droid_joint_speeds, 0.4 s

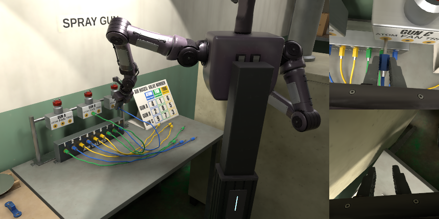R joints -35 12 -11 138 2 -74 110, 354 -172 215, 45 6 -89, -89 12 -44, 28. L joints 12 109 -56 115 -27 -24 145, 357 562 228, 36 35 -87, 71 -71 0, 16. Torso joints 904. Base. Camera -1105 417 846, 91 -8 -40, -7 -100 3

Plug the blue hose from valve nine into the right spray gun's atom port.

[0.01, 0.01, -0.01, -0.01, 0.01, -0.01, 0.01, 0.74, 0.01, -0.10, 0.08, -0.17, -0.07, 0.07, -0.06, 1.00, 0.000, 0.000, 0.000, 0.000]
